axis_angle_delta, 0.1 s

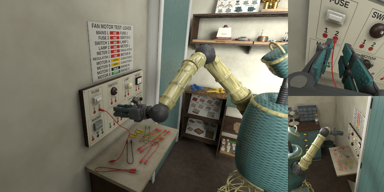R 874 142 1120, 93 -31 -17, -32 -95 0, 24. Base. Camera 617 921 1500, 15 -93 -34, -99 -17 2

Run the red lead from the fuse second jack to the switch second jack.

position: -5.7 2.0 -0.2; rotation: -0.10 0.81 -0.57 0.9; gripper: 2.8
base: 0.0 0.0 0.0
